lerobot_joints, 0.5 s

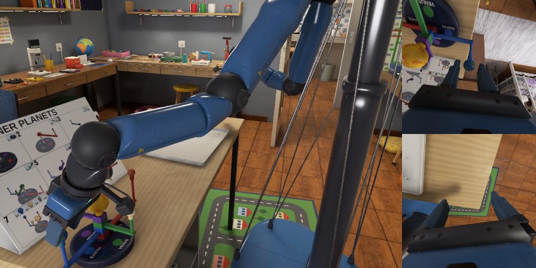R joints 12 4 111 0 -106 133, 476 -298 139, 16 -3 -99, 56 -82 12, 94. L joints 74 41 51 25 -80 -65, 345 797 142, 46 8 -88, -19 98 -1, 40. Torso joints 688. Base. Camera -106 1075 535, 44 -81 -38, -88 -48 2
{"right_j1.pos": 11.9, "right_j2.pos": 4.4, "right_j3.pos": 111.2, "right_j4.pos": 0.2, "right_j5.pos": -106.0, "right_j6.pos": 133.3, "right_grip.pos": 100, "left_j1.pos": 74.0, "left_j2.pos": 41.1, "left_j3.pos": 51.0, "left_j4.pos": 25.4, "left_j5.pos": -79.8, "left_j6.pos": -64.7, "left_grip.pos": 42, "t1.pos": 687.6, "forward.pos": 0.0, "left.pos": 0.0, "turn_left.pos": 0.0}

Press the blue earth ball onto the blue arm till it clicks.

{"right_j1.pos": 12.0, "right_j2.pos": 4.3, "right_j3.pos": 111.3, "right_j4.pos": 0.3, "right_j5.pos": -105.9, "right_j6.pos": 133.3, "right_grip.pos": 100, "left_j1.pos": 75.6, "left_j2.pos": 34.6, "left_j3.pos": 71.3, "left_j4.pos": 25.4, "left_j5.pos": -93.1, "left_j6.pos": -60.1, "left_grip.pos": 42, "t1.pos": 687.6, "forward.pos": 0.0, "left.pos": -0.1, "turn_left.pos": 0.0}
